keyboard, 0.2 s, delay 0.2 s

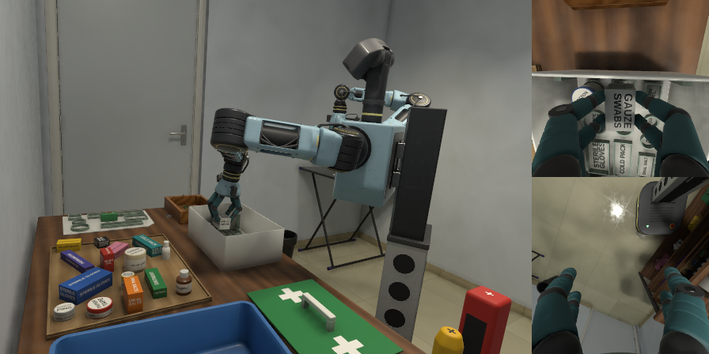R 320 112 1481, 0 100 0, -47 0 -88, 112, tips 19 -66 131, 19 66 131, -19 66 131, -19 -66 131. L -121 365 1109, -15 99 4, 84 11 53, 33, tips 19 24 130, 19 -25 131, -19 -25 131, -19 25 131. Base. Camera 439, 2 19 98, 100 -8 0

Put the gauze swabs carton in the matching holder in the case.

L> f3 x15
